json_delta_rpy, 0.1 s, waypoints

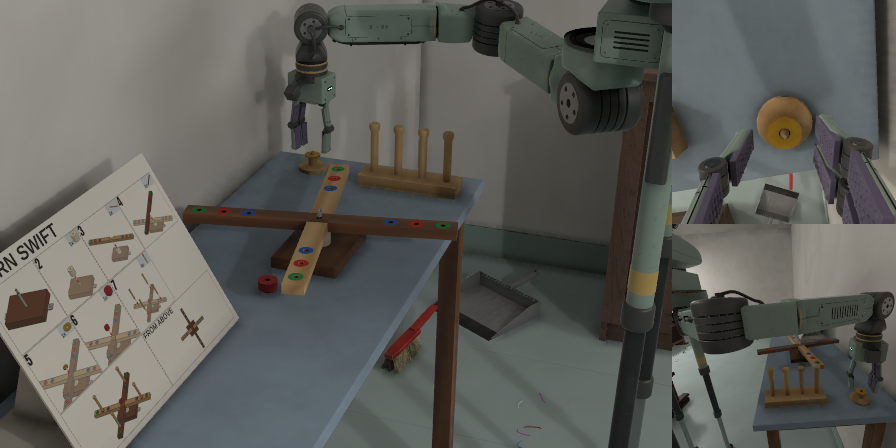R 816 -141 62, 0 0 -100, 99 -15 0, 52. Base. Camera -57 1765 898, 36 -82 -44, -92 -39 -1

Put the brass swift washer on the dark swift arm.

{"arm": {"position": {"x": 1.0, "y": 0.2, "z": -14.0}}, "base": {"forward": -0.1, "left": 0.4, "turn_left": 0.0}}
